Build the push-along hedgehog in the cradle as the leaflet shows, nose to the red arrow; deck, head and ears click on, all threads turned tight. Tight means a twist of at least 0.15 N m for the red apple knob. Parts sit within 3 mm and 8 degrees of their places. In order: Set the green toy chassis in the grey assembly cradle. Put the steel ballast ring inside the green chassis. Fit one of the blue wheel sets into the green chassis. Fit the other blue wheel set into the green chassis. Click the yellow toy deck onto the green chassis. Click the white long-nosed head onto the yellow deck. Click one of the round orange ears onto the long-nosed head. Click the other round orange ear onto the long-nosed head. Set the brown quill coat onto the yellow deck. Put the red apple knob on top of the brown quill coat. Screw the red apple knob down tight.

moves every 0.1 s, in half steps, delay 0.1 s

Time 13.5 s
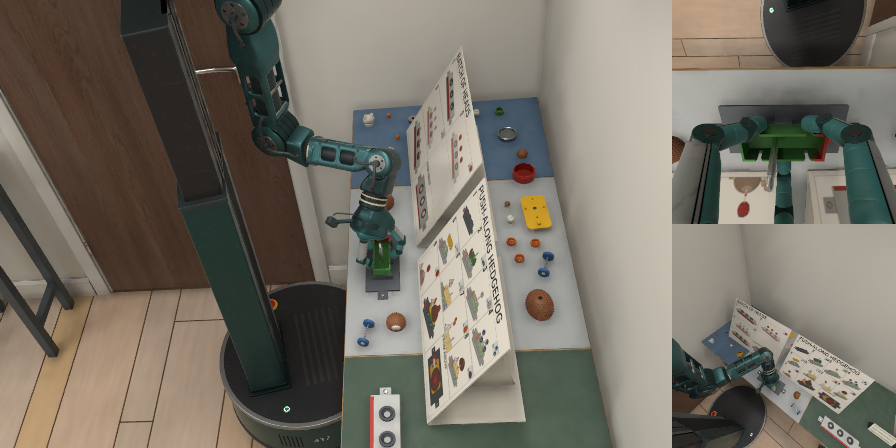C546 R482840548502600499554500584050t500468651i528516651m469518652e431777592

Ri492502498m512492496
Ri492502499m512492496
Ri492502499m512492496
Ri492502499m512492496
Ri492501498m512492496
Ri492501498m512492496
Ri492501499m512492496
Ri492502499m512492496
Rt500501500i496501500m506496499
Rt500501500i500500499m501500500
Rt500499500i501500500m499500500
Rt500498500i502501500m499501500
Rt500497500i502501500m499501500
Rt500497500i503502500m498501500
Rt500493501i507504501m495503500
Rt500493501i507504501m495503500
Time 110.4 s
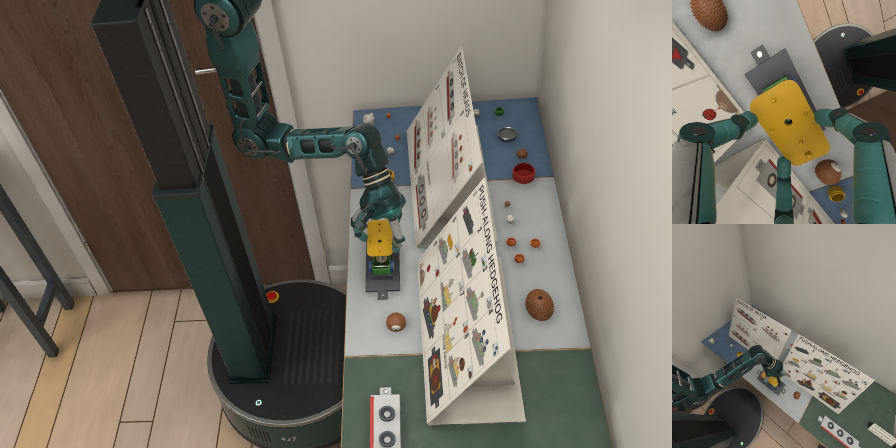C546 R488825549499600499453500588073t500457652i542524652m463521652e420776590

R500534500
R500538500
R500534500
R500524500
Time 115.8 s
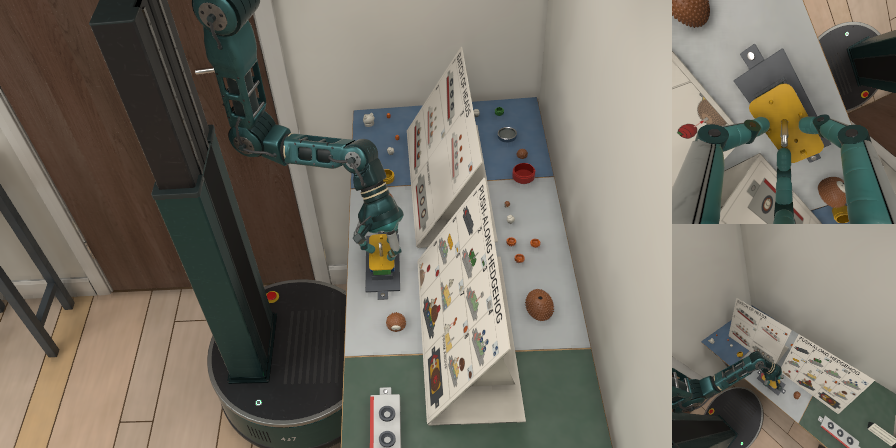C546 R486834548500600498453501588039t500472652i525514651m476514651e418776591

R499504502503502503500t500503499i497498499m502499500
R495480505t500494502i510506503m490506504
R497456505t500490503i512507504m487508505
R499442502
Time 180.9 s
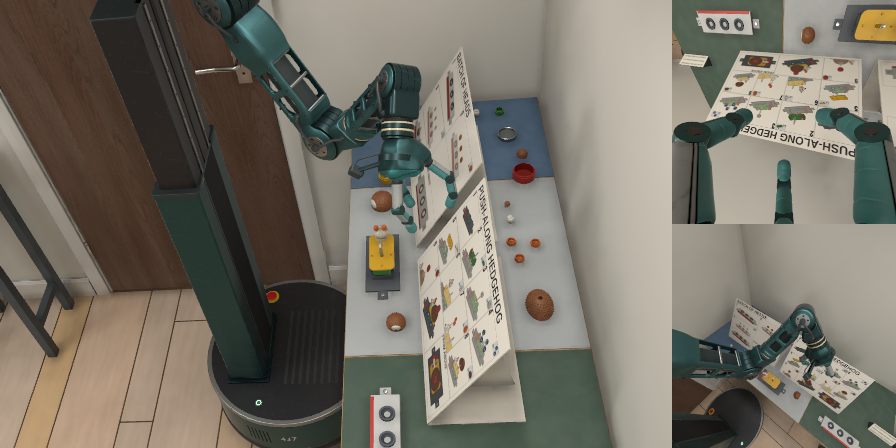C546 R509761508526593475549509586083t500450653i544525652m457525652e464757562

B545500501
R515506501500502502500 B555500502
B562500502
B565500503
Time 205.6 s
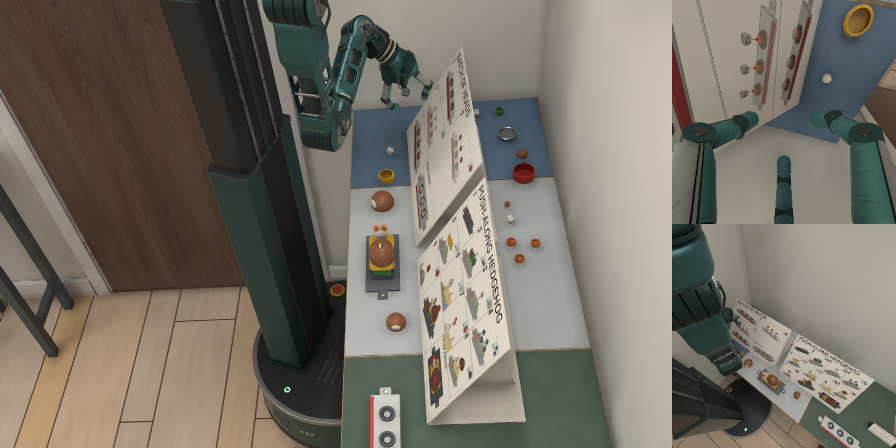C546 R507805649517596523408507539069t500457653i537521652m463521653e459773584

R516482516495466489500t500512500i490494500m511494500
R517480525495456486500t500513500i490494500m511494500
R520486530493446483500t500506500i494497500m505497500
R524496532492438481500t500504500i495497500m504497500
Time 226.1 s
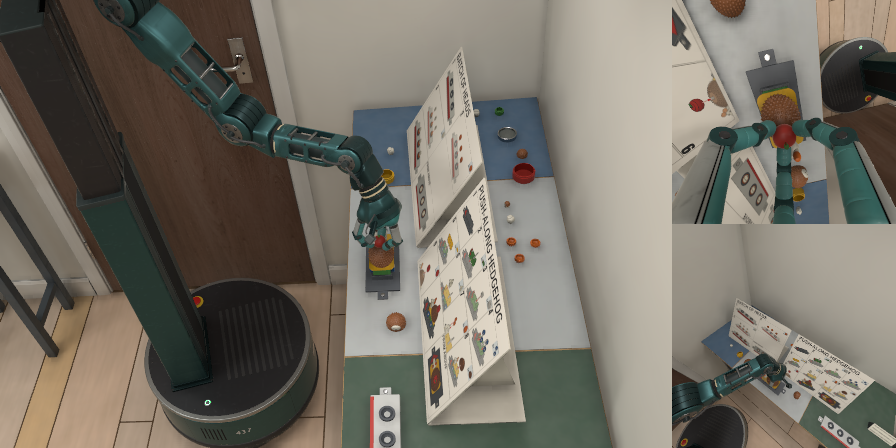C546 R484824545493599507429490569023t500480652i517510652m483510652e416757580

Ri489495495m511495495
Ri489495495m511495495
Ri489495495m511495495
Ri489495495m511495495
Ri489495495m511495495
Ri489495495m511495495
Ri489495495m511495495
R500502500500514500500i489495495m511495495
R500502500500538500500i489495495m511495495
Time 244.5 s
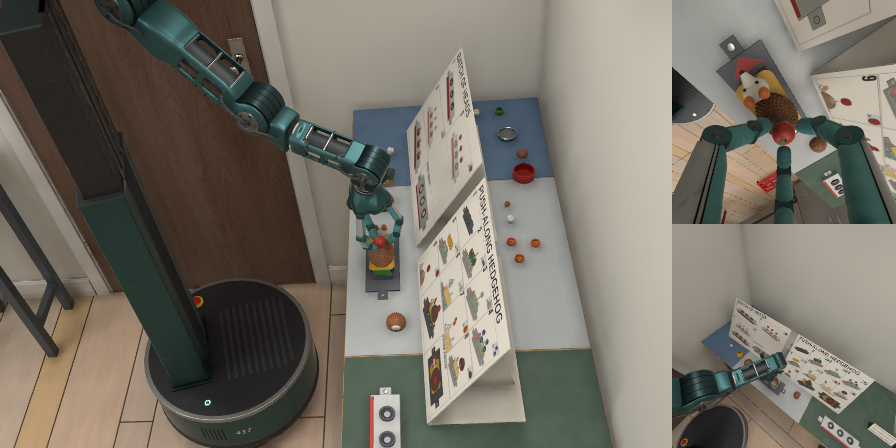C546 R484824546513597479552475418035t500474653i523513652m478513653e429743572

R498500498500384500500
R498500498500386502500
R502498498500386502500
R502500498500384500500
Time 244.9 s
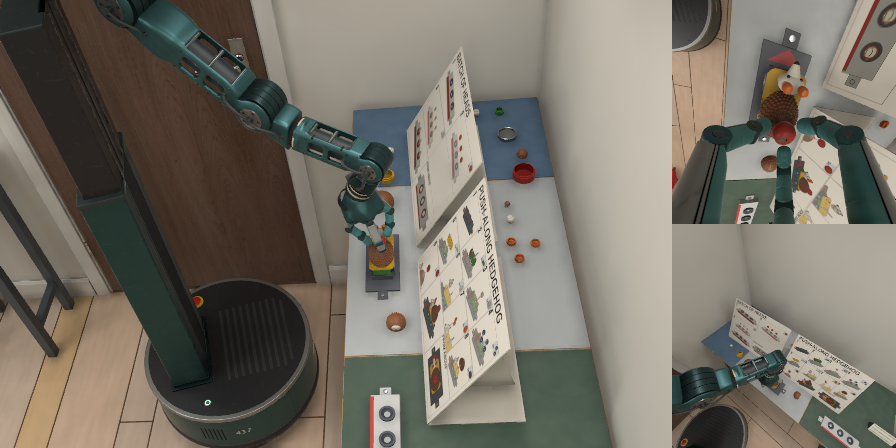C546 R484824545524597496595476483035t500474653i523513652m478513653e431742572

R500500498500384500500
R500500498500384500500
R502500500498384500500
R502502500498386500500
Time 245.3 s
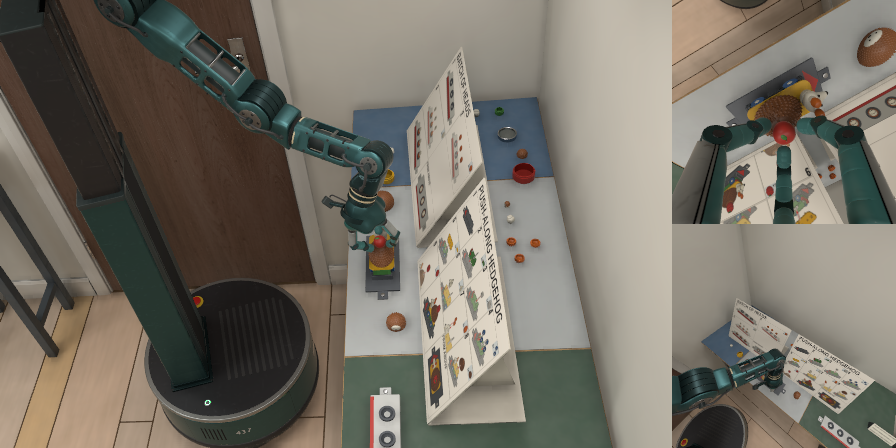C546 R484824545519597515577475558035t500474653i523513652m478513653e429744574

R502500498500396500500
R502500498500412500500
R502500498498446500500
hold
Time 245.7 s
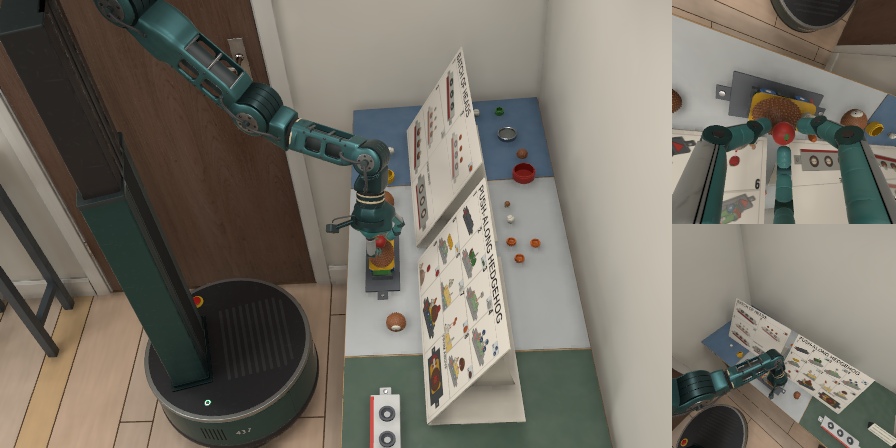C546 R484823545504597524518476595035t500474653i523513652m478513653e427747575

hold
hold
Rt500506500i497498501m505497500
hold
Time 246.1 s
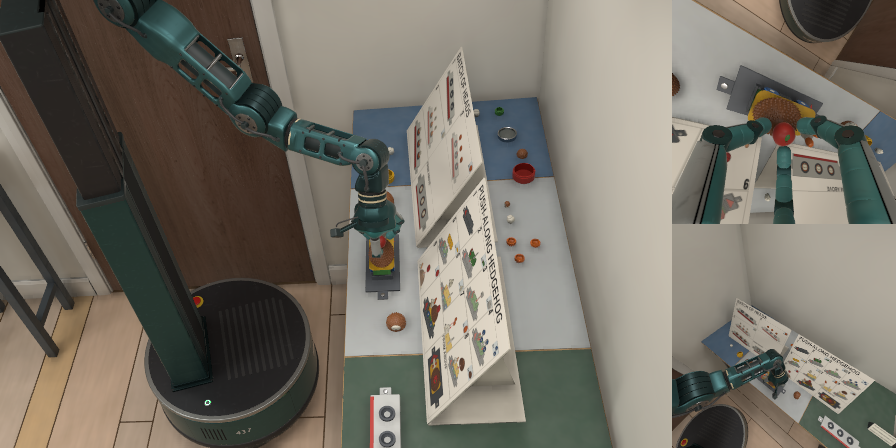C546 R484824545502597524509476597035t500474653i523513652m478513653e426747575

Rt500506500i496498500
Rt500501500m501499500
Rt500505497i494496497m506496497
Rt500508496i491495496m510494495
Rt500506497i494496497m508496496
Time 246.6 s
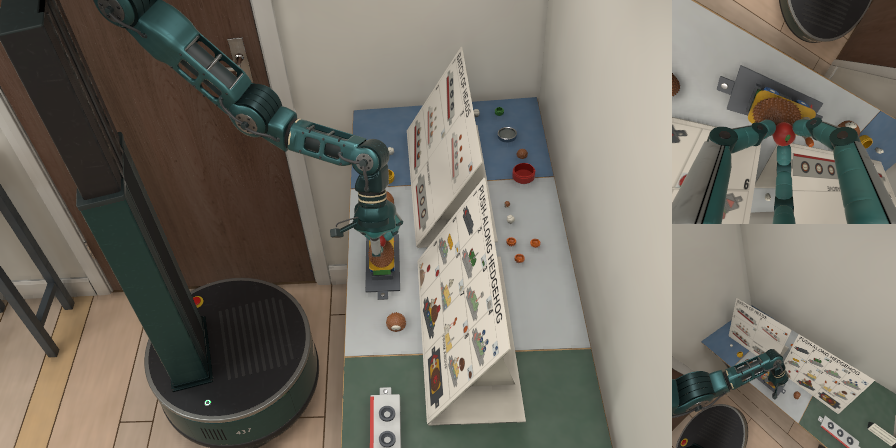C546 R484824545502597524509476597024t500480652i518510652m482510652e426747575

Rt500507497i493496497m509495496
Rt500508497i492495496m510494495
R500500500t500509496i491495495m511494494
R500502502500516500500i490494495
R498502502500546500500
R496502502500576500500
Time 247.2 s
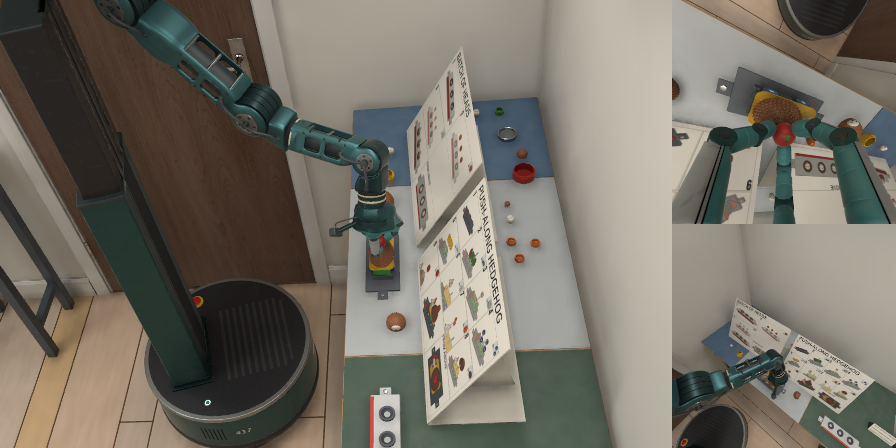C546 R484824545504597523517476596022t500481652i517510651m483510652e427747575

R496504502500596500500
R496502504500604500500t500510496i489494495m513493494
R498502504500606500500t500511495i488493494m514492493
R498502504502606500500t500512494i487492493m515491492
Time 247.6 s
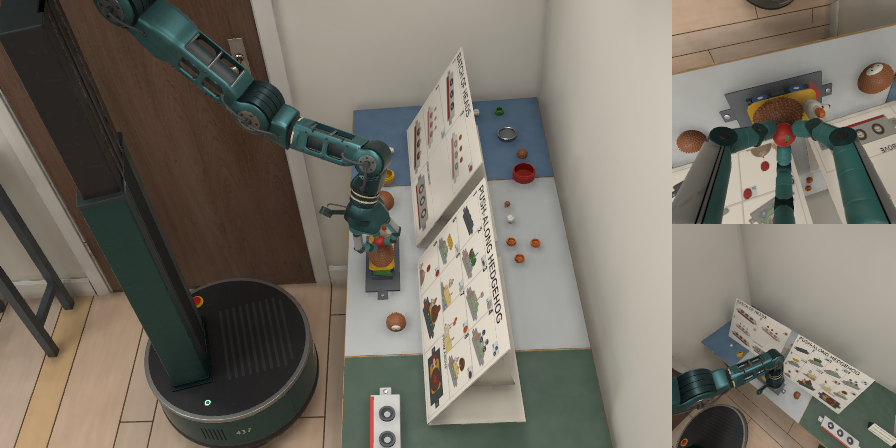C546 R484824545519597515573476564022t500481652i517510651m483510652e429745574

R500502504502606500500
R500502504500606500500t500512495
R500502504500608502500
R500502504502608500500
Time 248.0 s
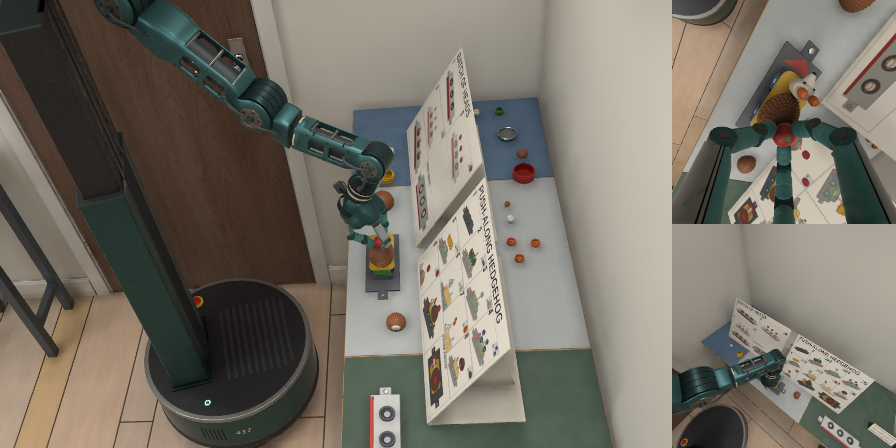C546 R484824546524597498597475496022t500481652i517510651m483510651e430742573

R502502502502606500500
R502502502502606500500
R504502502500606500500
R504502500500608500500
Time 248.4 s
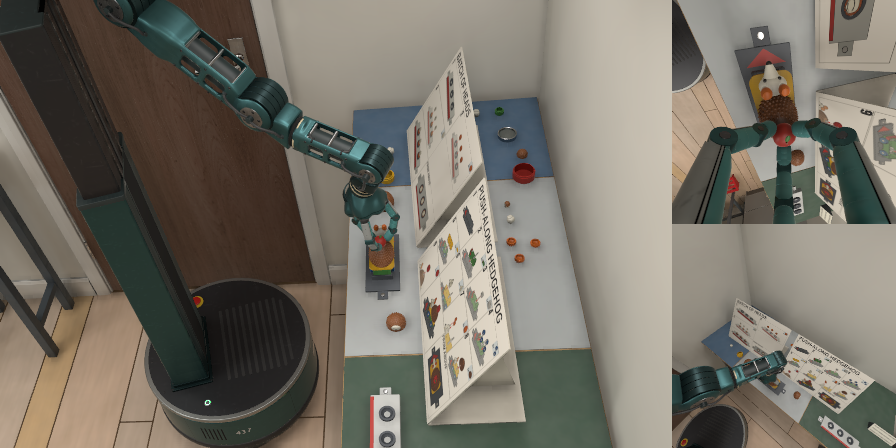C546 R484824546516597482568476430022t500481652i517510651m483510651e431741571

R504502500500608498500
R504502498500608498500
R504502498500606498500
R504502498500606498500
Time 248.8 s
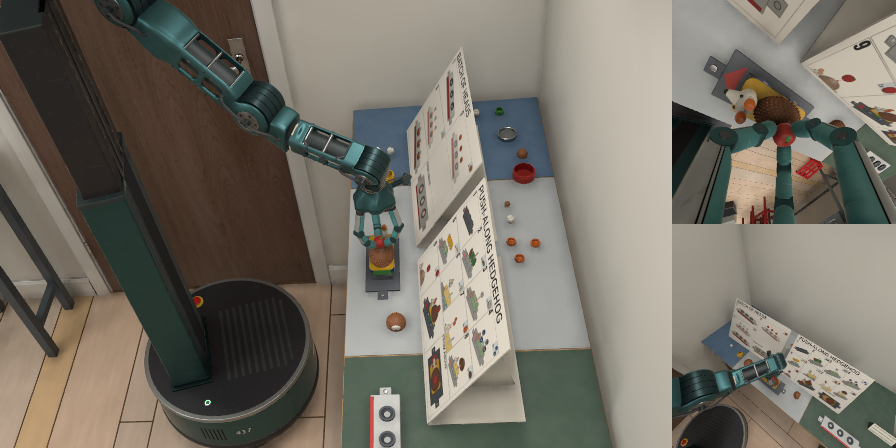C546 R484824546499597475501475403022t500481652i517510651m483510651e429743572

R502502498500606498500
R502502498500606498500
R502502496500606500500
R502502496500606500500
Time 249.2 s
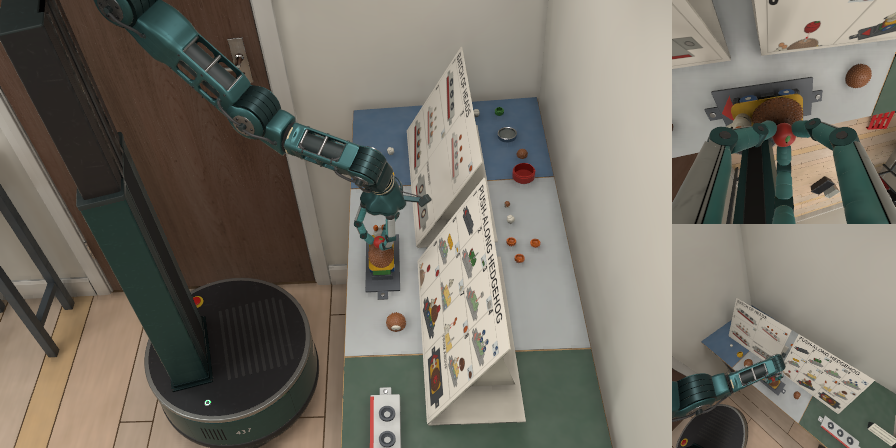C546 R484824546483597482434476429022t500481652i517510651m483510651e426747573

R502502496498608500500
R500502496498602498500
R500502498498590498500
R500502498500564498500
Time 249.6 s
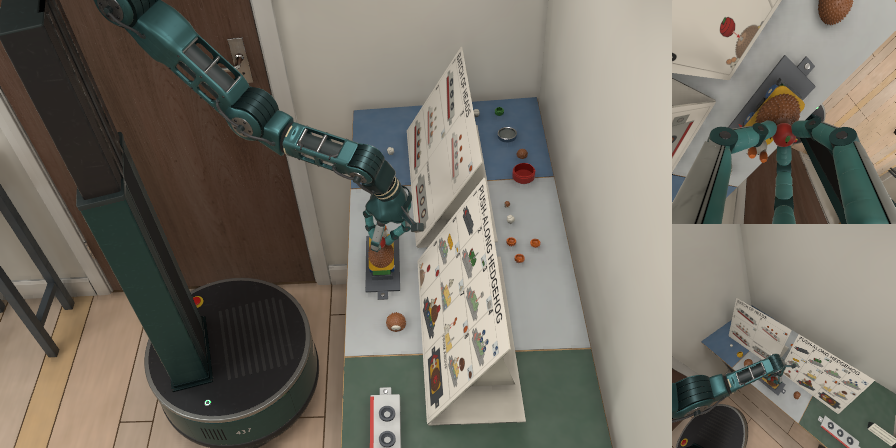C546 R484824546476597498403476492022t500481652i517510651m483510651e424749574

R500502500500532500500
hold
hold
Rt500509496i490494496m511493495
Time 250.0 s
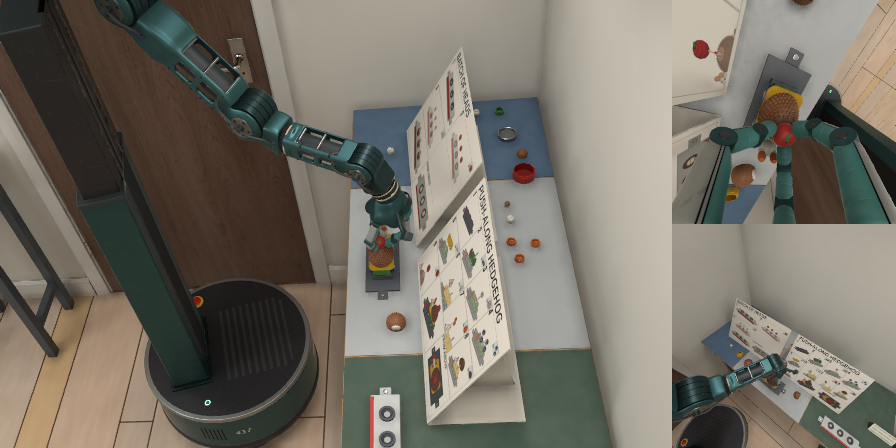C546 R485824546476597504404476513022t500481652i517510651m483510651e424749574

R498498502t500503499i497498499m504498499
R498498500500500500500t500499500i501500500m499500500
R500498500500494500500t500499500
R500498502500466500500t500498500i501501500m499501500
R500498504500432500500t500498500i502501500m498501500
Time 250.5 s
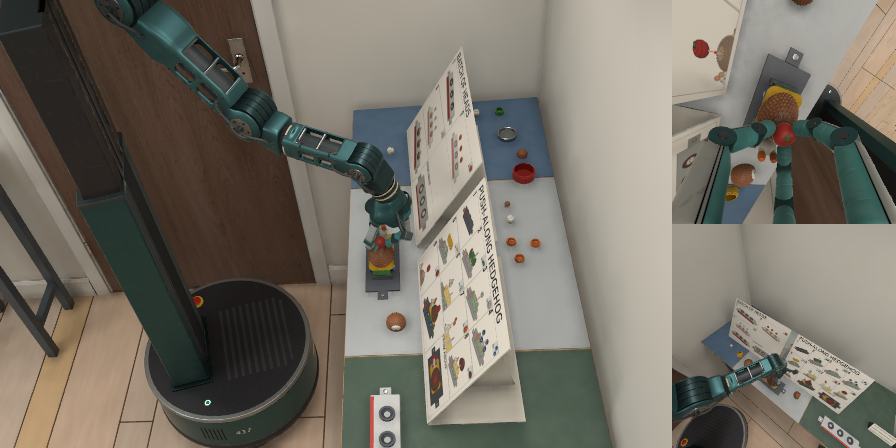C546 R484824546476597503404476512025t500479652i518510651m482511652e424750575

R500498504500406500500t500497500i503502500m497502500
R498500502500392500500t500498499
R498500502500386500500t500497500
R498500502502384500500m499501500
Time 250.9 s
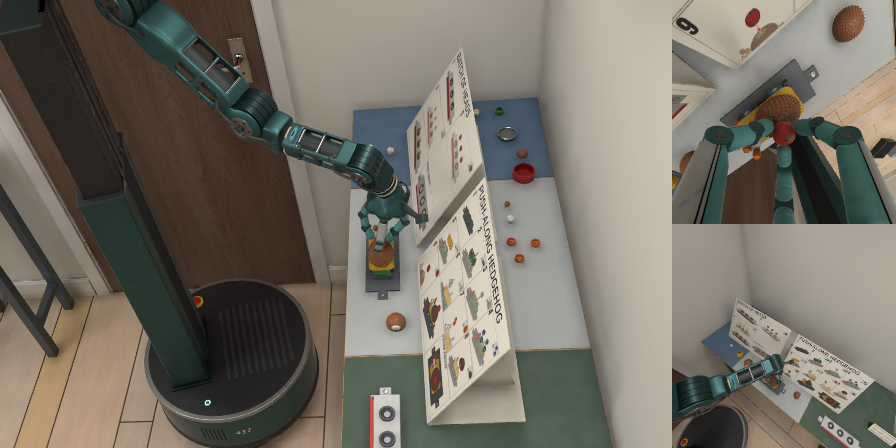C546 R484824546478597488414475455031t500476652i521512651m479512652e424749574

R498498502502384500500i501501500m499501500
R498498502502384500500i501501501
R496500502500384500500
R498500500500384500500
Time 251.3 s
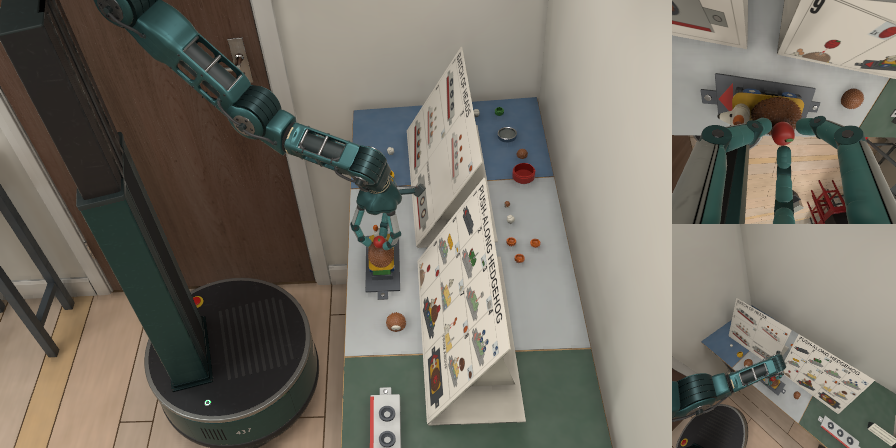C546 R484824546494597476475476406034t500474652i522513652m478513652e427746572

R496500500500384502500
R498498500500384502500
R498500500500384502500
R498500498500384500500
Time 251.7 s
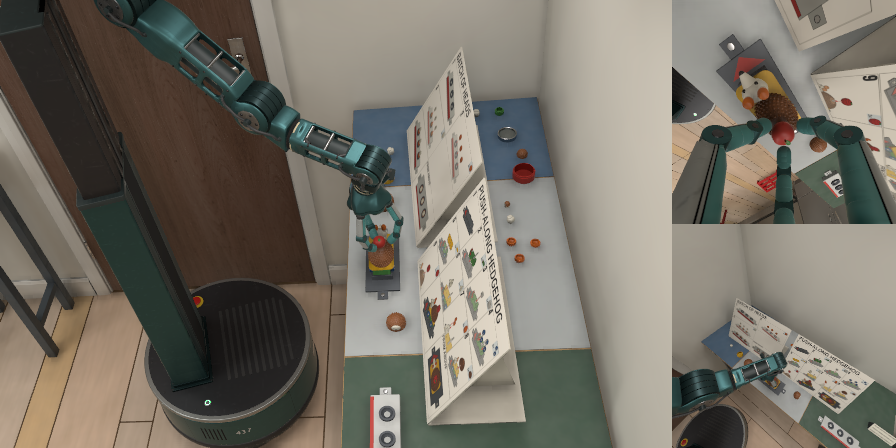C546 R484824546513597479552475418035t500474652i523513652m478513652e430742571

R498498498500384500500
R498500498500386502500
R500500498500384502500
R502500498500384500500
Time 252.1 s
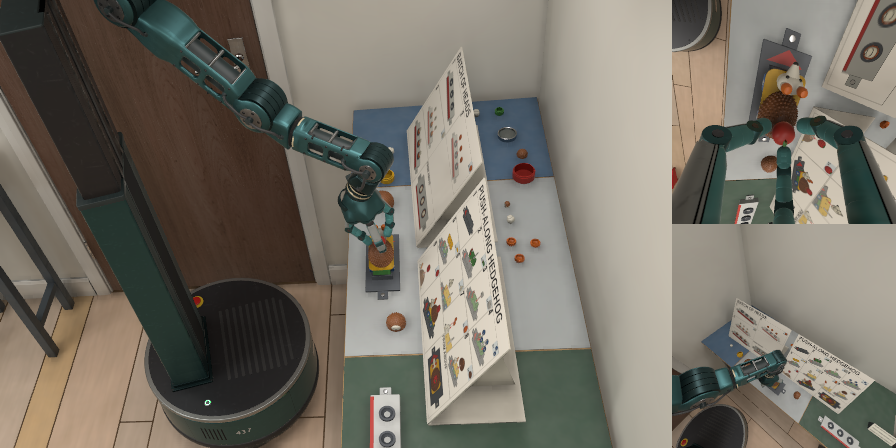C546 R484824546524597495595476483035t500474652i523513652m478513652e431742572

R500500498500384500500
R502500498500384500500
R502500498500384500500
R502500498498388500500
